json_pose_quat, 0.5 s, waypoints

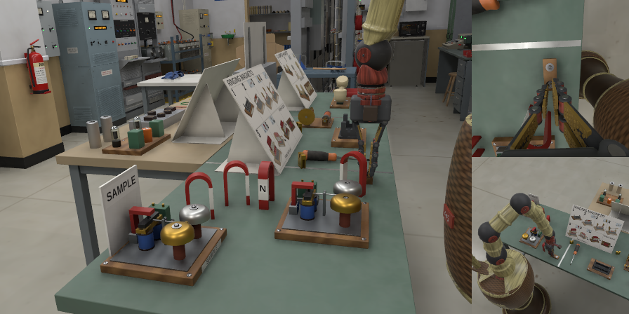R 334 -227 45, 0 0 -100, -100 9 0, 8. Base. Camera 444 798 400, 21 -93 -31, -98 -20 -5
{"arm": {"position": [0.334, -0.227, 0.045], "rotation": [0.001, 0.673, -0.739, 0.000], "gripper": 0.008}, "base": [0.000, 0.000, 0.000]}

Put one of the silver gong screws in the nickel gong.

{"arm": {"position": [0.338, -0.209, 0.131], "rotation": [0.001, 0.789, -0.614, 0.001], "gripper": 0.000}}
